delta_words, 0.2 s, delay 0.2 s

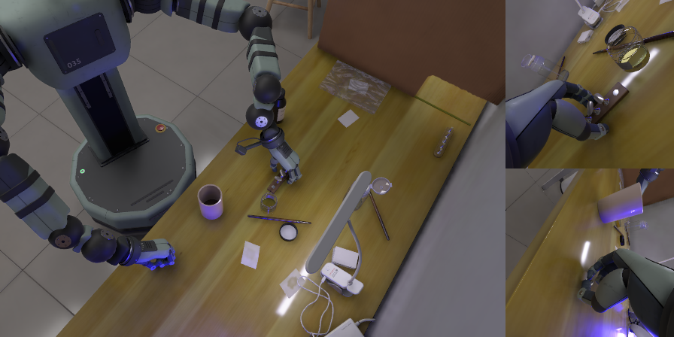R -192 986 262, 16 94 -29, 86 0 50, 0, tips 14 31 90, 16 44 91, 5 37 61, -9 34 54. L 114 972 514, 0 100 -2, -81 2 59, 40, tips 12 -13 105, 20 -66 105, 5 -66 105, -8 -34 56. Camera 985, 3 88 48, 100 -3 0

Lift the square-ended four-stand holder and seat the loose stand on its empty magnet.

R right 0 open 1t501504499i501497500m500500496r500500497 L left 1 down 3 tipaway 0 close 8t501495500i500505500m500505500r500500500
